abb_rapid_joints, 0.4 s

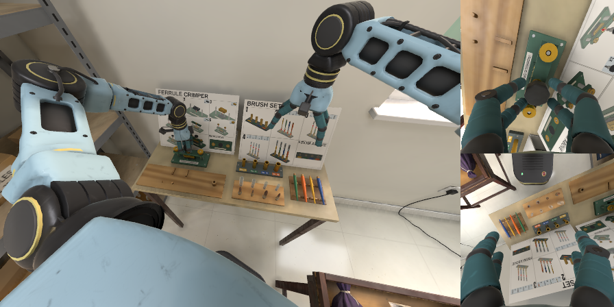R joints 109 2 -92 65 108 -97 -26, 487 46 369, 0 0 -100, 0 100 0, 112, tips 19 -66 131, 19 66 131, -19 66 131, -19 -66 131. L joints -55 112 20 91 104 -53 -132, 431 467 101, 0 0 -100, 80 60 0, 33, tips 19 25 131, 19 -25 131, -19 -24 131, -19 25 131. Torso joints 767. Base. Camera 119 41 661, 54 32 -78, 51 -86 0
T_ROB_R: MoveAbsJ [109.2,1.6,-91.6,65.1,107.9,-97.0,-25.7], vmax, fine, tool0;
T_ROB_R: g_MoveTo 111.7;
T_ROB_R: Set_thumb [18.6,-65.9,131.2];
T_ROB_R: Set_index [18.6,65.7,131.2];
T_ROB_R: Set_middle [-18.6,65.7,131.2];
T_ROB_R: Set_ring [-18.6,-65.7,131.2];
T_ROB_L: MoveAbsJ [-55.2,112.4,20.1,91.4,104.4,-53.1,-132.1], vmax, fine, tool0;
T_ROB_L: g_MoveTo 33.2;
T_ROB_L: Set_thumb [18.6,24.7,130.8];
T_ROB_L: Set_index [18.6,-24.6,130.7];
T_ROB_L: Set_middle [-18.6,-23.7,130.6];
T_ROB_L: Set_ring [-18.6,24.5,131.1];
Set_torso [767.0];
Set_base [0.0,0.0,0.0];

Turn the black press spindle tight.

T_ROB_R: MoveAbsJ [109.1,1.6,-91.6,65.1,107.8,-97.0,-25.7], vmax, fine, tool0;
T_ROB_L: MoveAbsJ [-53.0,116.5,14.5,91.1,109.4,-49.8,-69.5], vmax, fine, tool0;
T_ROB_L: g_MoveTo 32.1;
T_ROB_L: Set_thumb [18.2,24.4,130.8];
T_ROB_L: Set_index [18.6,-23.7,130.8];
T_ROB_L: Set_ring [-18.6,25.4,131.1];
